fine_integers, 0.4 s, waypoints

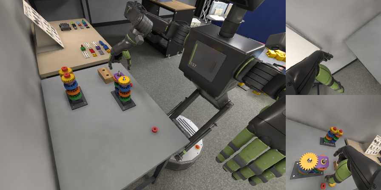R 441 -216 178, 3 6 -100, 88 -47 0, 49, tips 15 3 124, 15 91 125, 6 44 74, -10 40 66, -22 39 59. L 417 327 309, 0 0 -100, -100 0 0, 96, tips 15 12 123, 21 -106 124, 4 -106 125, -13 -107 122, -28 -104 102. Base. Camera 669 310 565, -42 -57 -71, -84 53 7
44071,-21564,17761,-26652,-15916,-875,4946,1489,262,12450,1474,9059,12507,606,4356,7431,-1006,3991,6598,-2166,3923,5928,41729,32672,30873,22168,-22187,1,9600,1506,1199,12309,2109,-10565,12424,399,-10619,12530,-1253,-10690,12154,-2813,-10437,10222,0,0,0

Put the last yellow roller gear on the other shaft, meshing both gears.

37893,-30082,5220,-23648,-19991,-883,4956,1492,254,12425,1477,9080,12505,608,4358,7444,-1041,4019,6599,-2144,3938,5930,41634,32502,30954,22173,-22192,-9,9600,1506,1198,12309,2109,-10565,12424,399,-10619,12530,-1253,-10690,12154,-2813,-10437,10222,-10,-19,0
